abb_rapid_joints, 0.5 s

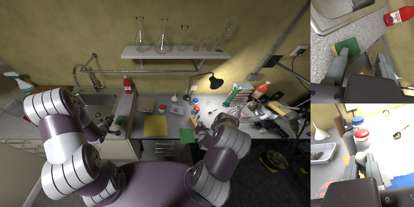R joints 34 52 55 81 -20 -83 -3, 488 -386 920, 94 -22 -26, -23 -97 0, 17. L joints 29 5 42 131 -21 -54 50, 417 310 1079, 82 12 -57, 52 -58 63, 51. Torso joints 812. Base. Head 0 48. Camera 21 -1 1686, 67 0 -74, 0 -100 0
T_ROB_R: MoveAbsJ [34.3,52.3,55.3,80.6,-20.5,-82.7,-2.9], vmax, fine, tool0;
T_ROB_R: g_MoveTo 16.9;
T_ROB_L: MoveAbsJ [28.7,5.2,42.2,130.7,-21.0,-53.7,50.5], vmax, fine, tool0;
T_ROB_L: g_MoveTo 50.8;
Set_torso [811.9];
Set_base [0.0,0.0,0.0];
Set_head [-0.1,48.0];

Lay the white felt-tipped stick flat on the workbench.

T_ROB_R: MoveAbsJ [34.3,46.3,55.6,85.3,-20.6,-81.9,-2.6], vmax, fine, tool0;
T_ROB_R: g_MoveTo 13.4;
